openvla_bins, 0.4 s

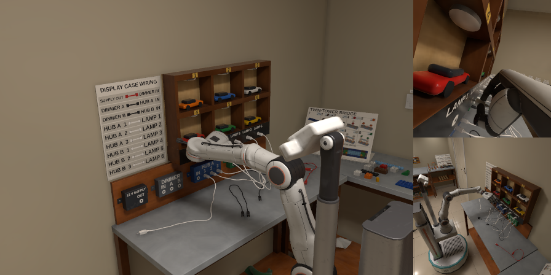R 41 71 1736, 8 51 86, 57 -73 38, 0, tips 26 52 155, 26 81 157, 9 64 89, -14 61 79, -31 59 72. Base. Camera 835, -4 -95 -31

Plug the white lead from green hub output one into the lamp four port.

126 128 132 128 128 128 0 128 129 128 128 128 128 128 128 128 128 128 128 128 128 128 128 128 128
